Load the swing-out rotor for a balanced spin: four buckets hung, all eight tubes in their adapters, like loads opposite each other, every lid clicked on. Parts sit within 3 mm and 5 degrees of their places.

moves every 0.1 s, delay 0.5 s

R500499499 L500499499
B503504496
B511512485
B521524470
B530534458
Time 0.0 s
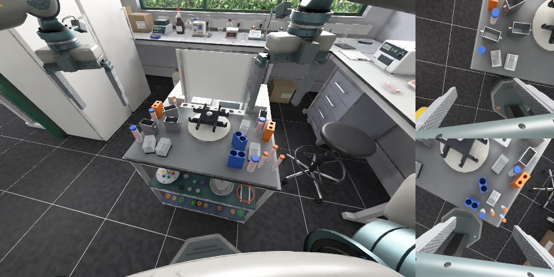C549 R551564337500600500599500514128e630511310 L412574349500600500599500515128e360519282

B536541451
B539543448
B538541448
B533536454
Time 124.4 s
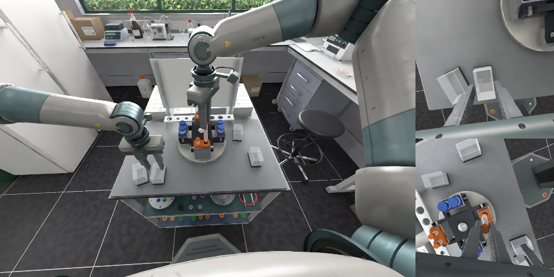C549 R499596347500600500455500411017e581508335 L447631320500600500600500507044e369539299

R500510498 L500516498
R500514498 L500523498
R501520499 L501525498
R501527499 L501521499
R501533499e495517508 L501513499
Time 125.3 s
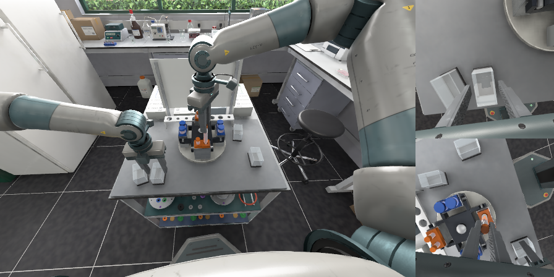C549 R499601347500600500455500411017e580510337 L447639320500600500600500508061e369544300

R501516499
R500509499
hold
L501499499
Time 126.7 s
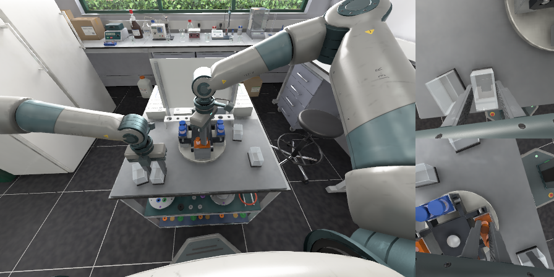C549 R499619347500600500455500411017e577520341 L447641320500600500600500508050e370546301

R503465500500502500500 L501462499e499474495
R509459505500507500500 L503448502e500465494
R517461512500513501500 L505439507e505459495
R525471518500519500500 L510437517
R531483523500522500500 L516441530
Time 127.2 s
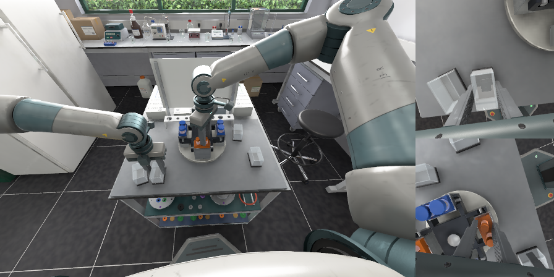C549 R499617347500600500455500411032e577519340 L447640320500600500600500508044e369545300

R534493526500524500500 L522449541500501501500
R535500527500524500500e523502494 L526457549
R535504527500524500500e521502494 L528463553500501500500
R534505526501524500500e519504495 L529467556
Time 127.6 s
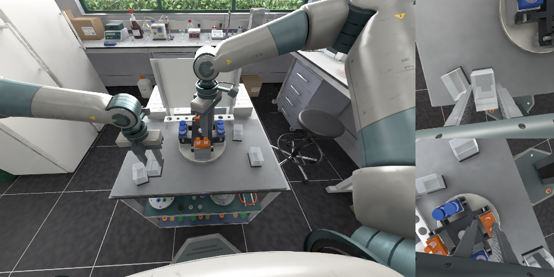C549 R502605350500600500447500415032e582513338 L448623322500600500600499508044e369535299

R534507526501524500500e519507496 L529471556
R534508526501524499500 L530476557501501500500
R534509526500524500500 L528485553
R534511526500524500500 L525497547
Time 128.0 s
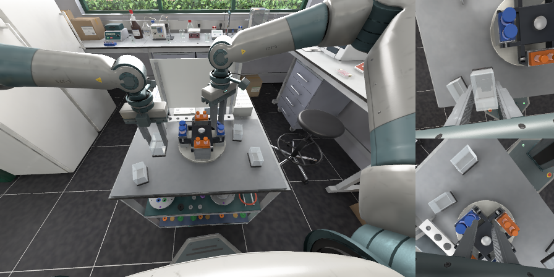C549 R513603358500600500426500433032e590512335 L455606336500600500600500507044e376525302

R532513525500524500500 L518509536
R531516524500524499500 L511517523e521511513
R529520522501524499500 L505520511
R526524520501524499500 L501518504
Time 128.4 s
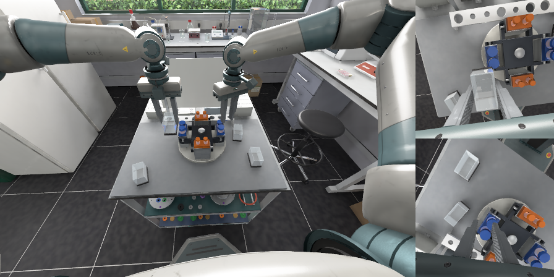C549 R522605367500600500411500454032e597513333 L463597353500600499600500506044e390521310

R522529517501521500500 L500513500
R516535512501517500500 L499507499
R510536508501511500500e502528508
R504532503e501528508
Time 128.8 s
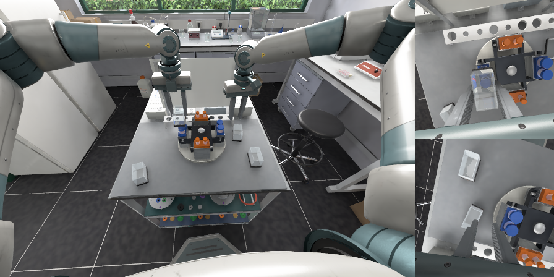C549 R535610377500600499401500484032e602517332 L470599367500600499600500506044e401524317

R501524501
R500518499
R499512498500500500500
hold
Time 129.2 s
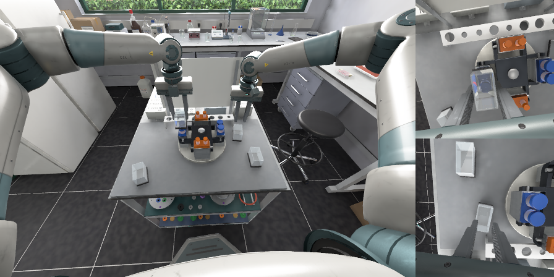C549 R542621383500600500400500508032e605522333 L471604368500600500600500506044e402526318

hold
R500499499
hold
hold
